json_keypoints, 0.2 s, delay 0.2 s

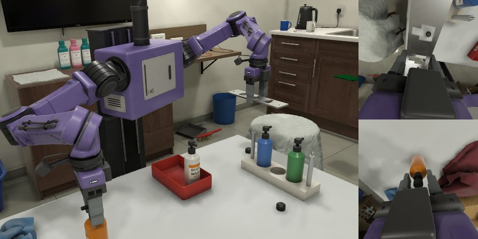R 372 -570 135, 0 0 -100, 89 -46 0, 44. L 444 189 210, -1 0 -100, -34 -94 0, 58. Base. Camera 895 -959 594, -54 76 -36, 82 57 -3
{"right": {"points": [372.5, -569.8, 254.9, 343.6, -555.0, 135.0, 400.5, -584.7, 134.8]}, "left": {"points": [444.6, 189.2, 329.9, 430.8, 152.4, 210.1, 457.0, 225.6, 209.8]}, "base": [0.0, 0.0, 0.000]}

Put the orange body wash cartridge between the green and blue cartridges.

{"right": {"points": [371.5, -570.1, 254.6, 362.4, -565.7, 134.6, 380.1, -575.0, 134.6]}, "left": {"points": [444.3, 189.5, 330.4, 432.4, 157.4, 210.6, 455.2, 221.1, 210.3]}}
